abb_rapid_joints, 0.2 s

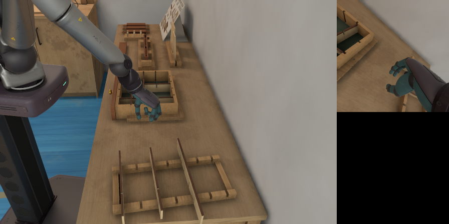R joints 37 39 43 118 -75 16 50, 491 27 122, -17 -4 -98, 95 24 -18, 30, tips 15 24 125, 24 69 125, 7 70 125, -10 40 66, -21 39 60. Torso joints 712. Base. Camera 669 -797 724, -9 82 -57, 99 13 2
MoveAbsJ [36.8,39.4,42.6,118.0,-75.3,16.0,49.7], vmax, fine, tool0;
g_MoveTo 30.0;
Set_thumb [14.7,24.4,124.8];
Set_index [23.5,69.3,125.3];
Set_middle [6.6,69.5,125.2];
Set_ring [-10.0,40.0,66.0];
Set_little [-21.4,39.3,59.6];
Set_torso [711.8];
Set_base [0.0,0.0,0.0];

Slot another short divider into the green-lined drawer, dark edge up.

MoveAbsJ [54.2,44.3,49.9,116.7,-69.4,17.0,29.1], vmax, fine, tool0;
Set_thumb [14.6,24.5,124.8];
Set_index [23.8,69.5,125.8];
Set_middle [6.6,69.6,125.2];
Set_ring [-9.6,40.0,65.7];
Set_little [-21.1,39.1,59.1];
Set_torso [710.9];
Set_base [-0.1,0.0,0.0];
